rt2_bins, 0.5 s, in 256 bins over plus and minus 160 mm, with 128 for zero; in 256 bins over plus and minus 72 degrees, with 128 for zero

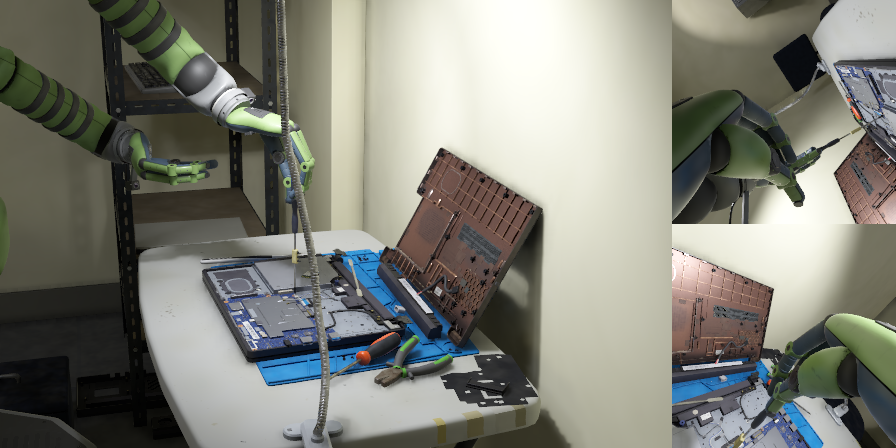R 648 -336 193, 23 -27 -93, 62 -69 36, 1, tips 17 33 147, 24 48 142, 6 50 141. L 532 -168 201, 90 -43 0, 43 90 1, 26, tips 15 -20 147, 23 -62 144, 7 -62 144. Camera 354 -1687 597, 25 92 -31, 97 -26 0

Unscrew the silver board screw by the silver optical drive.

0 128 127 128 128 128 165 255 128 128 128 128 128 128 128 128 128 128 128 128 128 128 128 197 128 128 128 128 128 128 128 128 128
